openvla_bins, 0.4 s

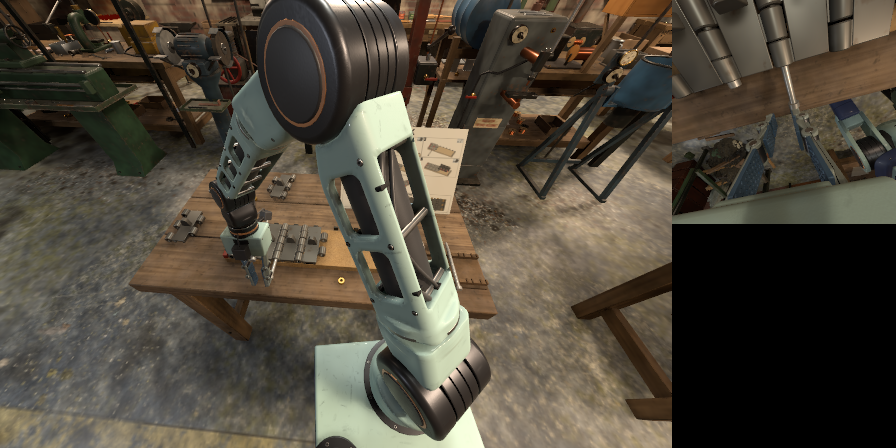R -213 153 632, -1 78 62, 100 6 -6, 27. Base. Camera 641, 0 -64 -77

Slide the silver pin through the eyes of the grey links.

130 100 151 128 128 128 49 128 128 128
